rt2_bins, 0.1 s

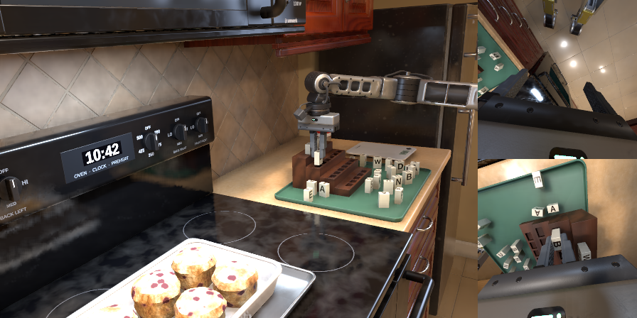R 505 -464 117, 0 0 -100, 67 -75 0, 15. L 280 -12 276, 0 0 -100, 0 100 0, 110. Camera 1006 612 470, -22 -93 -29, -97 25 -6

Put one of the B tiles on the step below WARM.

0 128 128 126 129 127 128 255 128 128 128 128 128 128 0
